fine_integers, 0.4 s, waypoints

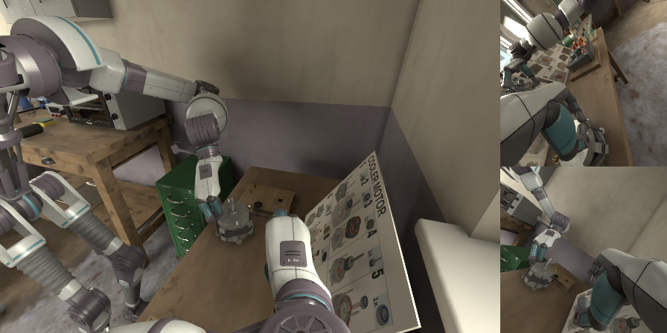R 771 -64 169, -9 56 -82, -14 81 57, 19, tips 24 31 133, 25 86 135, 8 54 93. L 557 90 79, 17 8 -98, -36 93 2, 0, tips 24 -46 133, 27 -70 135, 9 -55 80. Base. Camera 811 -359 535, -27 82 -51, 96 28 -4
77077,-6374,16874,2494,-29444,-9179,1906,2442,3073,13338,2544,8615,13508,841,5424,9253,55748,8996,7910,-5351,29092,741,0,2437,-4564,13295,2719,-6976,13521,881,-5535,8049,0,0,0

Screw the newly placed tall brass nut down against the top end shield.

77106,-6357,16879,2494,-29446,-9173,1910,2438,3005,13341,2542,8620,13503,841,5479,9269,55961,8729,7709,3986,29351,-213,0,2510,-5176,13013,2847,-6312,13232,881,-5543,7940,4,-2,6
